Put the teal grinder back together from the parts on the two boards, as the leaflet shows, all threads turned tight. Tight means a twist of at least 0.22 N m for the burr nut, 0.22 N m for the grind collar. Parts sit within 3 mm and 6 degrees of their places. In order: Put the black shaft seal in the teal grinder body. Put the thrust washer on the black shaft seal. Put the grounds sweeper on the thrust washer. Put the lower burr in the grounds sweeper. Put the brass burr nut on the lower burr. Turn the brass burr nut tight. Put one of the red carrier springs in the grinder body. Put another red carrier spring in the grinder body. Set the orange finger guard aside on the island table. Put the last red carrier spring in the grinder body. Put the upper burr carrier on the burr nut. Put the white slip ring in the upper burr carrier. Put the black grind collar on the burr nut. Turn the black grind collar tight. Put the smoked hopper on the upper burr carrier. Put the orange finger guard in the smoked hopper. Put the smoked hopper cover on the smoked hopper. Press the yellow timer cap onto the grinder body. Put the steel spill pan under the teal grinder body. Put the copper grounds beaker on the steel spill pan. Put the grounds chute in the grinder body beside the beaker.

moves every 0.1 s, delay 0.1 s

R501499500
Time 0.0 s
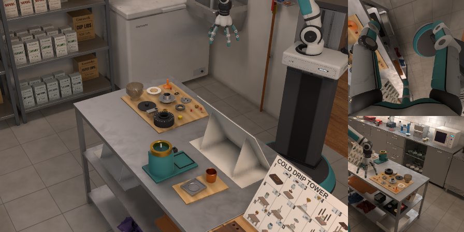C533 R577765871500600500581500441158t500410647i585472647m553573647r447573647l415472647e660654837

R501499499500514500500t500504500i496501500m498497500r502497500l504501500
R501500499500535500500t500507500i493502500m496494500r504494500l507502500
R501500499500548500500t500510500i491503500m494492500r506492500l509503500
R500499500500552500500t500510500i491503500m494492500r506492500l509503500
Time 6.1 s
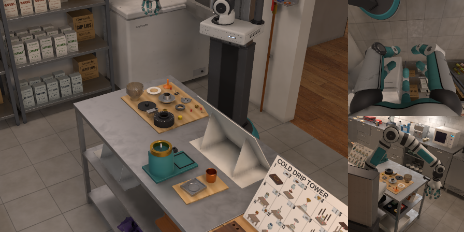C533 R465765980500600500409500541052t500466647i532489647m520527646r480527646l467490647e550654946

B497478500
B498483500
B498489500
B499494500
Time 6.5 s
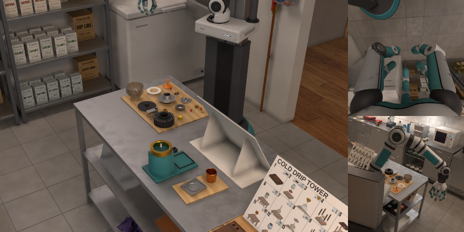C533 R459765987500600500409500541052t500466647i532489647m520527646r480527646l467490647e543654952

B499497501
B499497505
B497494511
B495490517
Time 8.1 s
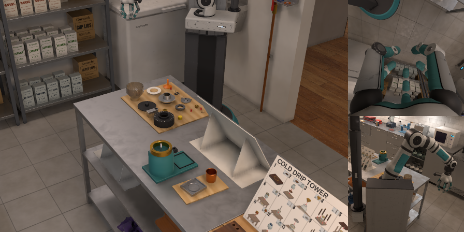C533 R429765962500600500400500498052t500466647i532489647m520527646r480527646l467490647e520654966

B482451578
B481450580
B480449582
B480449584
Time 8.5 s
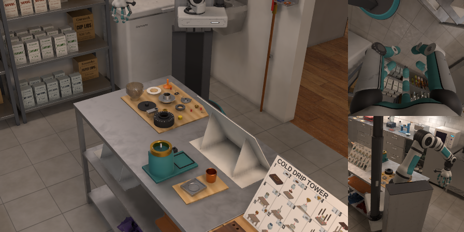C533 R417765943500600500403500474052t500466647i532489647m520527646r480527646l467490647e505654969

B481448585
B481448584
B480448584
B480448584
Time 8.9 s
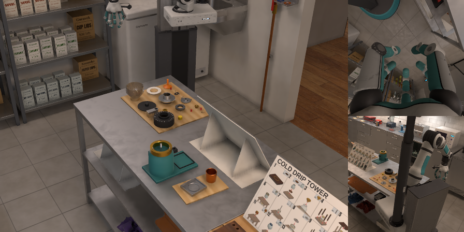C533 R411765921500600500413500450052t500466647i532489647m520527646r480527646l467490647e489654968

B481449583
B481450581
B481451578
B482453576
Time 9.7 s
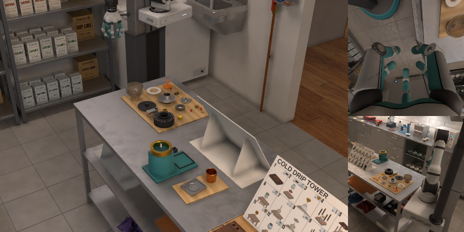C533 R414765878500600500445500416052t500466647i532489647m520527646r480527646l467490647e462654956

B485465558
B486468553
B488471547
B490474542
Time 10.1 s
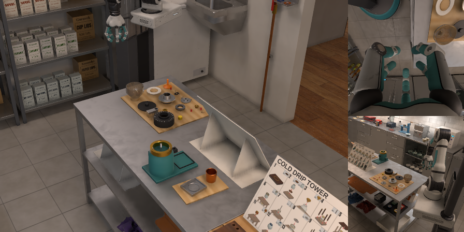C533 R420765864500600500460500408052t500466647i532489647m520527646r480527646l467490647e454654949

B491478537
B492482531
B493485524
B495489518
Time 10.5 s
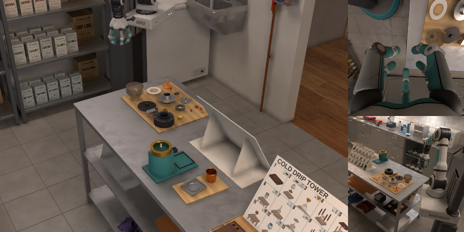C533 R426765856500600500470500404052t500466647i532489647m520527646r480527646l467490647e449654943

B497493512
B498497506
B498498501
B497495500
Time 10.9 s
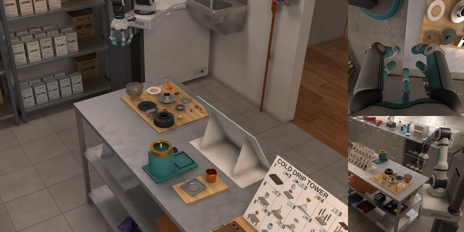C533 R427765854500600500473500404052t500466647i532489647m520527646r480527646l467490647e448654941

B495490500
B492485500
B488480499
B486476500
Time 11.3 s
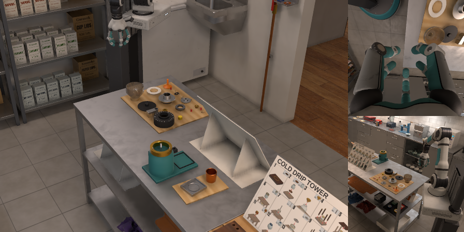C533 R423765851500600500473500404052t500466647i532489647m520527646r480527646l467490647e444654939

B484473500
B481469500
B479465500
B478462500
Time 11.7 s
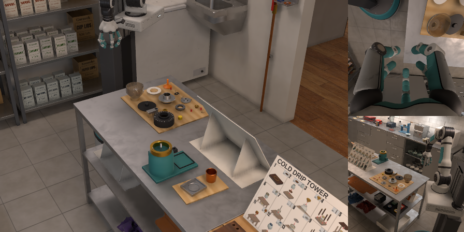C533 R410765843500600500473500404052t500466647i532489647m520527646r480527646l467490647e432654931

B476459499
B475456499
B474454500
B472453500
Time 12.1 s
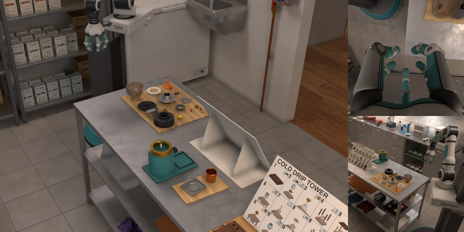C533 R392765831500600500473500404052t500466647i532489647m520527646r480527646l467490647e415654920

B471452500
B472452500
B472451500
B471451500
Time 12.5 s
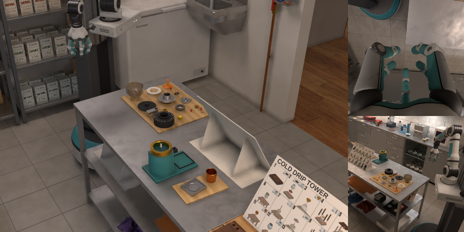C533 R371765818500600500473500404052t500466647i532489647m520527646r480527646l467490647e394654907

B472452500
B473454499
B474455499
B475457500
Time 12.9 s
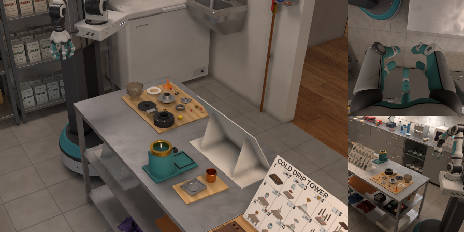C533 R350765805500600500473500404052t500466647i532489647m520527646r480527646l467490647e374654894

B476460500
B478463500
B480466500
B482469500
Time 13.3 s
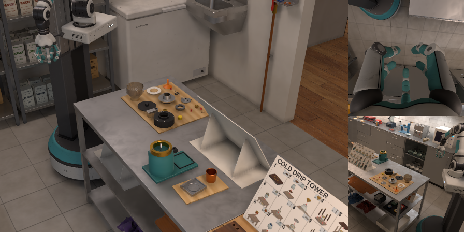C533 R333765795500600500473500404052t500466647i532489647m520527646r480527646l467490647e356654883

B484473500
B487477500
B489482500
B492486500
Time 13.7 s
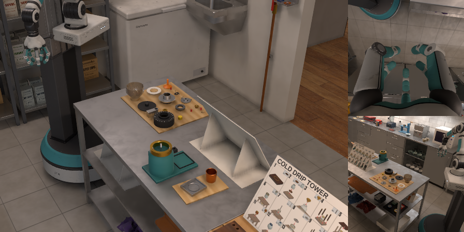C533 R322765788500600500473500404052t500466647i532489647m520527646r480527646l467490647e344654876

B495491500
B497496500
hold
hold
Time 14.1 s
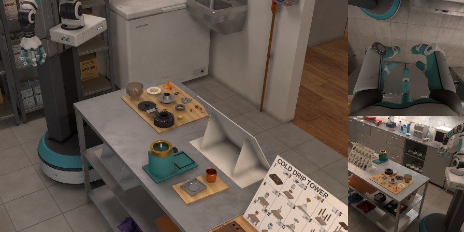C533 R319765786500600500473500404052t500466647i532489647m520527646r480527646l467490647e340654873

hold
hold
hold
hold
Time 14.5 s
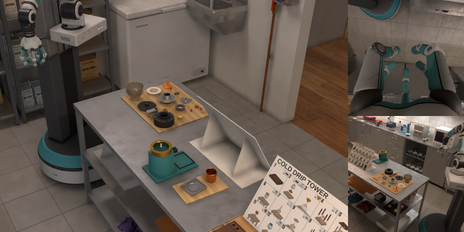C533 R319765786500600500473500404052t500466647i532489647m520527646r480527646l467490647e340654873

hold
R500502501e500503500
R500509501e500510500
R501517501e500517500
R501523501e500521499
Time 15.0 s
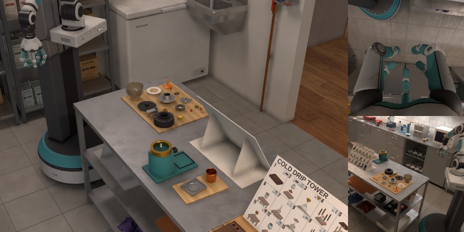C533 R319768786500600500473500404052t500466647i532489647m520527646r480527646l467490647e340656873

R500525501e499522498
R500522501e500521499
R500520500e500520500
R501519500e500520500
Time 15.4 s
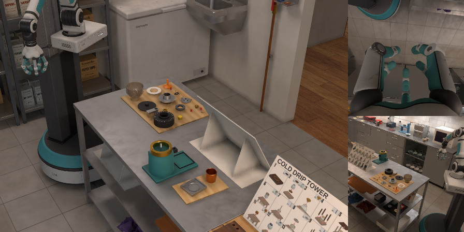C533 R319778786500600500473500404052t500466647i532489647m520527646r480527646l467490647e340665873

R501516501e500520502
R500509501e501516504
hold
hold
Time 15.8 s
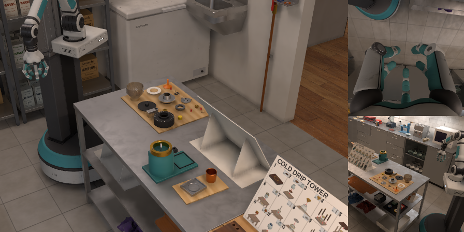C533 R319784786500600500473500404052t500466647i532489647m520527646r480527646l467490647e340674873

hold
hold
hold
R506501502
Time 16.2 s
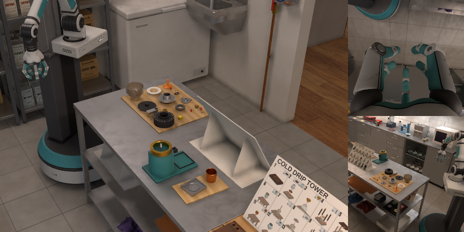C533 R319784786500600500473500404052t500466647i532489647m520527646r480527646l467490647e340674873

R514501504500499500500
R526501507
R538501510500498500500
R551501514500496500500
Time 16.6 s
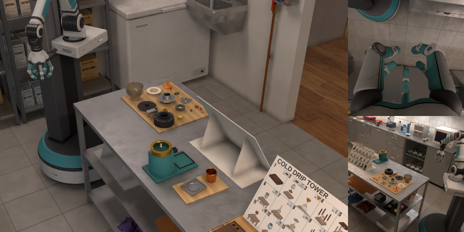C533 R327785788500600500474500403052t500466647i532489647m520527646r480527646l467490647e342673875

R559502516500495500500
R563502516500494500500
R564503516500493499500
R564503516500493499500
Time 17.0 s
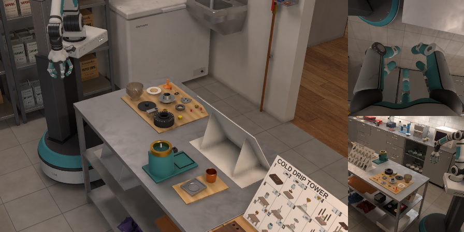C533 R353786794499600500482500402052t500466647i532489647m520527646r480527646l467490647e349671881

R564503516500492499500
R564503517500491499500
R564503517500491499500
R565503516500491499500
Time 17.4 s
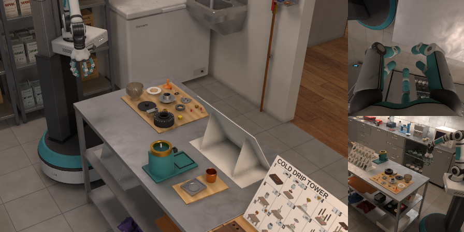C533 R381788802499600500495500400052t500466647i532489647m520527646r480527646l467490647e355670884

R565504515501490499500
R564504516501490499500
R564504516500490499500
R564503516500490499500
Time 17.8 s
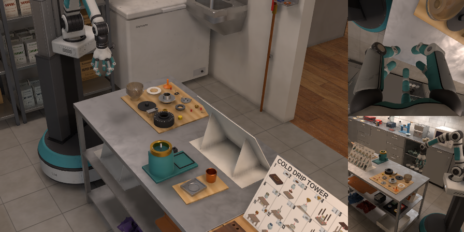C533 R410790809499600500509500400052t500466647i532489647m520527646r480527646l467490647e363672882

R564504516500490499500
R564504515500490499500
R564505515500490499500
R564505516501490499500
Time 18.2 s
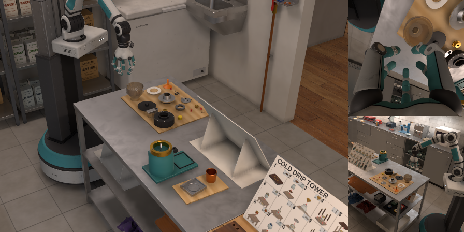C533 R438792816499600500524500403052t500466647i532489647m520527646r480527646l467490647e375676879

R564505516501491498500
R563505515500492498500
R563506515500492499500
R563507516500492499500
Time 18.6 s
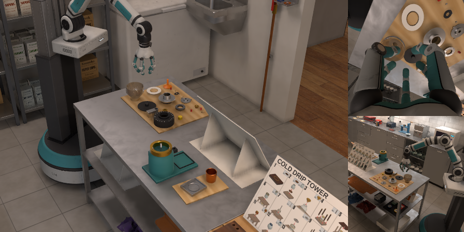C533 R466794823499600500537500407052t500466647i532489647m520527646r480527646l467490647e390684876

R562508515500493499500
R558509514500495499500
R551510513500496499500
R541509510500497499500
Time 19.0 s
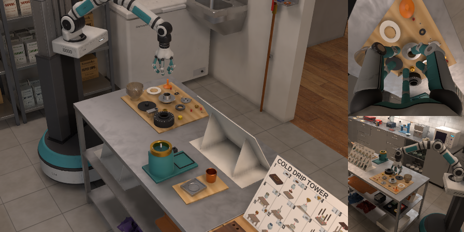C533 R493798830499600500545501411052t500466647i532489647m520527646r480527646l467490647e407698875

R531509507500498499500
R518509504
R508507502
R502503500
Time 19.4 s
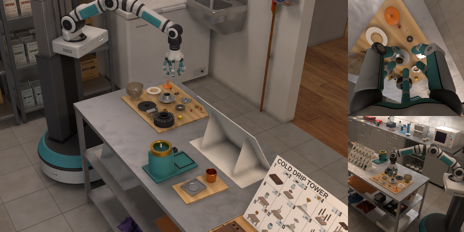C533 R505803833499600500547501412052t500466647i532489647m520527646r480527646l467490647e417710875

hold
hold
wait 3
R498498499
R497498499
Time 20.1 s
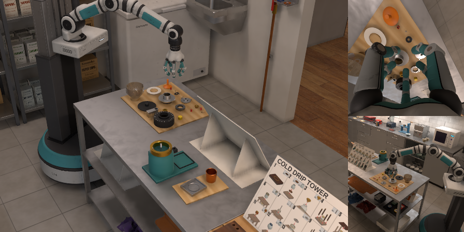C533 R506803833500600500547500412052t500466647i532489647m520527646r480527646l467490647e417711875

hold
hold
hold
R500506501500497500500
R501514503500494500500
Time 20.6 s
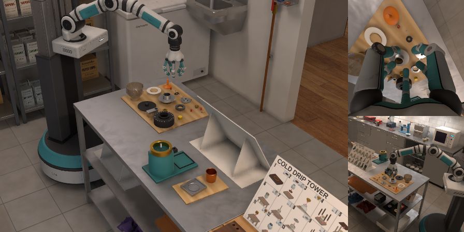C533 R505803833500600500547500412052t500466647i532489647m520527646r480527646l467490647e417710875

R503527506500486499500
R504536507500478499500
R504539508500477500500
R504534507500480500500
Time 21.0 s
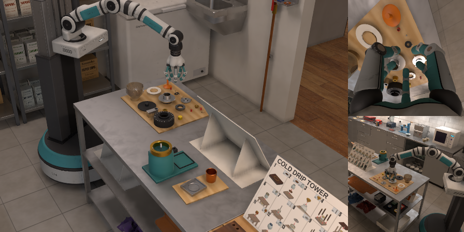C533 R507814835500600500565500424052t500466647i532489647m520527646r480527646l467490647e420715875

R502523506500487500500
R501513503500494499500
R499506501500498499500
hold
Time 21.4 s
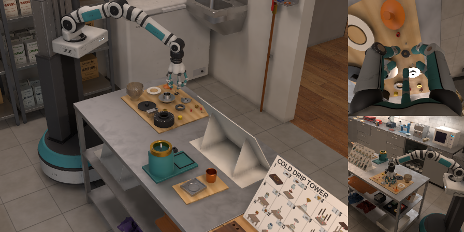C533 R509826838500600500579500439052t500466647i532489647m520527646r480527646l467490647e423721875

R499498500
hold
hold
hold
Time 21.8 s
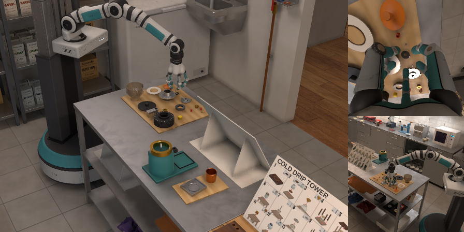C533 R509826838500600500579500439052t500466647i532489647m520527646r480527646l467490647e423721875

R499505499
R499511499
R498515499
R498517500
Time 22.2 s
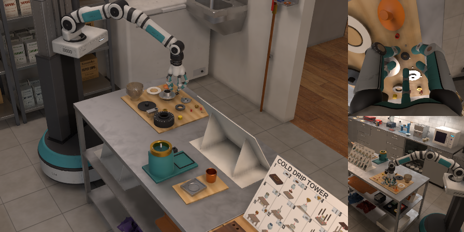C533 R509830837500600500579500439052t500466647i532489647m520527646r480527646l467490647e424723875

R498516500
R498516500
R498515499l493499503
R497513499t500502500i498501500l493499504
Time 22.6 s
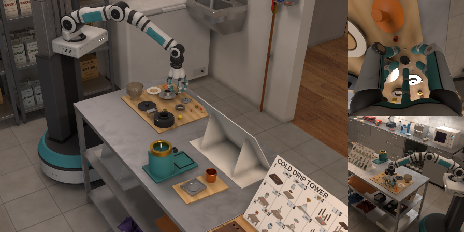C533 R509834838500600499579500439052t500466647i532489647m520527646r480527646l478492642e425726874

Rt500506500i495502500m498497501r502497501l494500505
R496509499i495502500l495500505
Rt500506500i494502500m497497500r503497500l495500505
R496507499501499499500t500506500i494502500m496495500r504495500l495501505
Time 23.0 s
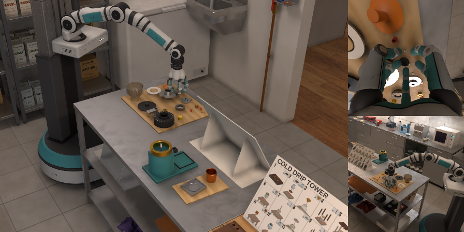C533 R509836838499600499579500439045t500471647i528491647m519525647r481525647l483492642e426728874

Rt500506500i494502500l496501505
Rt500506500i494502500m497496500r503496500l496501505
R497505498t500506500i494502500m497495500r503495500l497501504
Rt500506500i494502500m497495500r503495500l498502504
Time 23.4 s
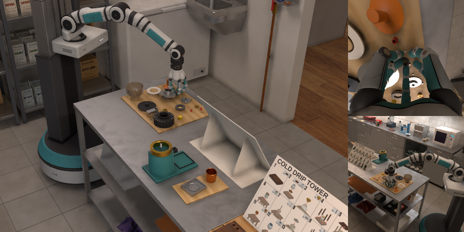C533 R509836838500600499579500439033t500479647i521493647m515521647r485521647l488494644e425727874

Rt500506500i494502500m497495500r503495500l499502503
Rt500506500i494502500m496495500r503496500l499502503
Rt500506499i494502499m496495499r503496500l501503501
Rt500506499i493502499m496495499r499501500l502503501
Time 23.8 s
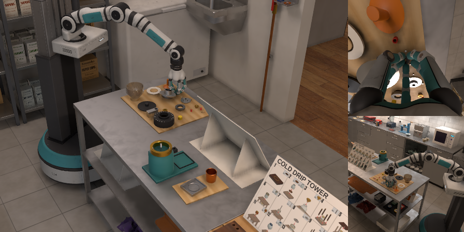C533 R509836837500600499579500439019t500485647i515495648m511515647r489515646l491495646e425727874

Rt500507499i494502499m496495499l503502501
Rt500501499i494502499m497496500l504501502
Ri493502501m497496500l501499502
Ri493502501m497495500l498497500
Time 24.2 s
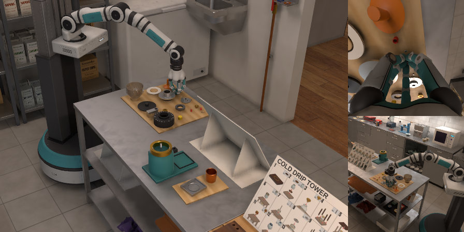C533 R509837837500600500580500439013t500488647i510497648m507511647r489515646l494500647e425727874

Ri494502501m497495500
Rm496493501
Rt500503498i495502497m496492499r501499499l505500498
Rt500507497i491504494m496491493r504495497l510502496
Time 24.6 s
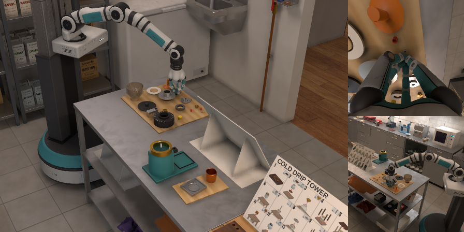C533 R509836838501600500580499439013t500486647i506497650m504509650r488516646l491498647e425727874

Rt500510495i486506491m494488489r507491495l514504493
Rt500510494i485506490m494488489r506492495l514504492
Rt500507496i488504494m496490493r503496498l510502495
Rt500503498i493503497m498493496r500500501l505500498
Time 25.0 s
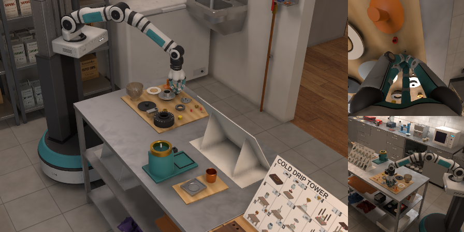C533 R509836838501600500580499439008t500488646i505498649m503509647r491512644l494500646e425727874

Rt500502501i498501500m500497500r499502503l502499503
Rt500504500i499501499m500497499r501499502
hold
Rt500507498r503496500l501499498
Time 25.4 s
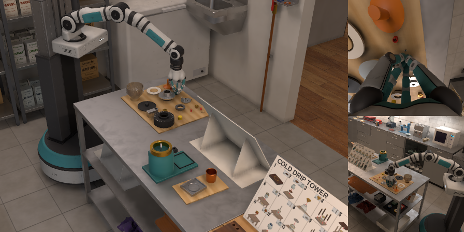C533 R509836837501600500580499439011t500487648i506498650m504510648r490514647l494500650e425727874

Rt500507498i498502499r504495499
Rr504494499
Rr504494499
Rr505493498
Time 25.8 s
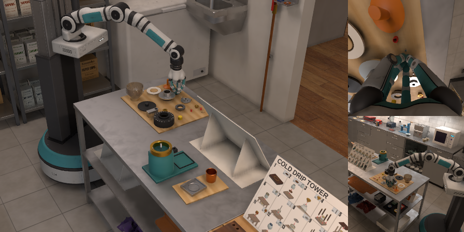C533 R509836837501600500580499439009t500488649i507498650m505510648r492512648l493499649e425727874

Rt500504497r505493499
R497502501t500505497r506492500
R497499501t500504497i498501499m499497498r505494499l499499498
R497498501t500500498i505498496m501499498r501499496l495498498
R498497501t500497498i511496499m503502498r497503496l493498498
